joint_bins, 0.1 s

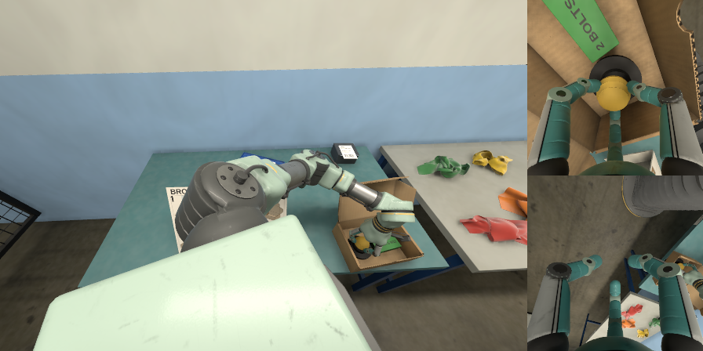R joints 121 64 -95 130 -107 122 135, 337 -292 443, 0 0 -100, 34 94 0, 44, tips 0 -30 147, 26 15 147, -26 15 147. L joints 56 31 -80 83 -146 94 -78, 509 183 52, 0 0 -100, -19 -98 0, 41, tips 0 27 146, 27 -15 146, -24 -14 146. Torso joints 510. Base. Head 69 48. Camera 54 73 743, 23 63 -74, 94 -35 0

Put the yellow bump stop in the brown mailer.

128 128 128 128 128 128 128 80 128 128 128 128 128 128 128 128 128 128 128 128 128 128 128 128 48 128 128 128 128 128 128 128 128 128 128 128 128 128 128 128
